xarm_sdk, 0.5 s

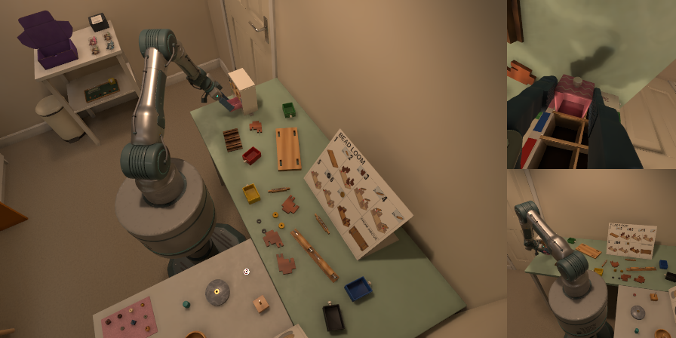R 639 244 74, 42 -22 -88, 45 89 -1, 55. Base. Camera -147 -691 1164, 39 41 -82, 61 -78 -10
arm.set_servo_cartesian([638.6, 244.1, 74.0, -179.1, 28.3, 153.9])
arm.set_gripper_position(520)
base.move(0.0, 0.0, 0.0)

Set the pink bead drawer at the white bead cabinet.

arm.set_servo_cartesian([666.2, 229.7, 75.1, -179.0, 26.6, 153.2])
arm.set_gripper_position(431)
base.move(0.1, -0.2, 0.0)
